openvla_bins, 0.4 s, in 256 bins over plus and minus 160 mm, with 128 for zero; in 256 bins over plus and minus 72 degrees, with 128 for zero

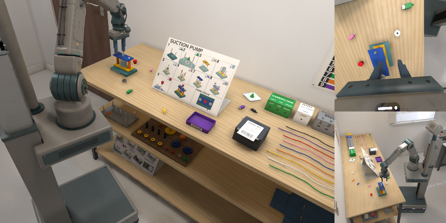R -277 -358 1375, -8 79 61, -67 41 -62, 42. Base. Camera 751, 7 -78 -62

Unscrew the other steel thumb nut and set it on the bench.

115 98 152 124 173 163 97 128 128 128
